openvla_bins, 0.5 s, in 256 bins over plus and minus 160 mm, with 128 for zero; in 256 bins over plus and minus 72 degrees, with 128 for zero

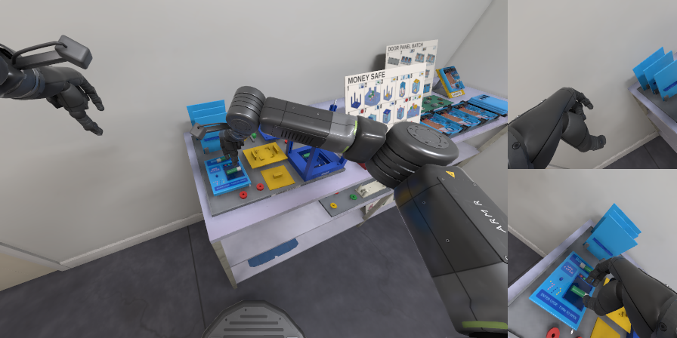R -70 -33 543, 3 73 69, -46 -60 66, 24, tips 15 27 124, 23 66 126, 6 67 125, -10 40 66, -21 39 60. L -346 -116 378, -9 48 87, 33 84 -43, 39, tips 15 -10 125, 15 -84 126, 6 -44 74, -10 -40 66, -22 -39 60. Base. Head 0 38. Camera 472, 0 -68 -73

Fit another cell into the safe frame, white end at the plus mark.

128 130 131 128 128 128 64 128 128 128 128 128 128 128 128 128 128 128 128 128 128 128 128 128 128 128 128 128 102 128 128 128 128 128 128 128 128 128 128 128 128 128 128 128 128 128 128 128 128
